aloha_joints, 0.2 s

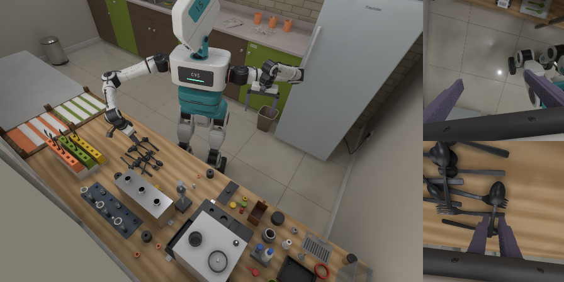R joints 72 55 -78 92 93 -96 59, 428 -299 51, -24 10 -97, -39 -92 0, 20. L joints 87 105 -47 139 122 -114 42, 199 380 264, 0 0 -100, 0 -100 0, 128. Torso joints 327. Base. Camera 1148 314 1016, -65 -13 -75, -24 97 4
[1.520, 1.826, -0.827, 2.418, 2.137, -1.997, 0.725, 1.00, 1.255, 0.960, -1.353, 1.602, 1.615, -1.673, 1.035, 0.15, 0.327, 0.000, 0.000, 0.000]

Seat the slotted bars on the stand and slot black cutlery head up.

[1.520, 1.825, -0.827, 2.418, 2.137, -1.997, 0.726, 1.00, 1.237, 0.953, -1.357, 1.588, 1.601, -1.652, 1.029, 0.15, 0.327, 0.000, 0.000, 0.000]
